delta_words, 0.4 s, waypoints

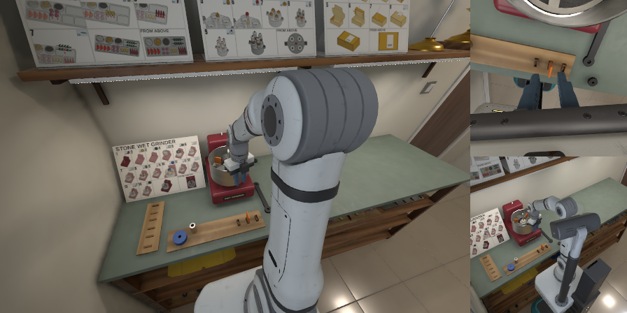R 21 507 464, 4 100 -6, 85 0 53, 24. Base. Camera 731, 0 63 78, 100 0 0

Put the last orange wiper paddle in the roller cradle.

R right 38 down 121 near 61 tipaway 4 cw 18 tipleft 2 B500500500
